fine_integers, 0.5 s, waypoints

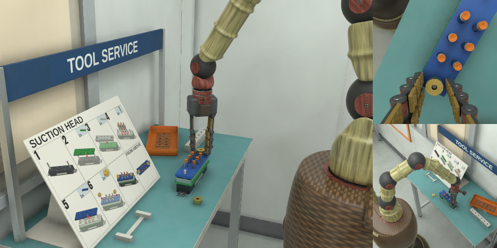R 532 -136 86, -1 0 -100, 79 61 -1, 35. Base. Camera 45 985 605, 41 -85 -34, -90 -44 3
53198,-13552,8610,-13835,-28119,83,3523,0,0,0

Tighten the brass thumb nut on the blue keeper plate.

53201,-13551,8619,-13861,-28108,82,2126,38,-35,-2
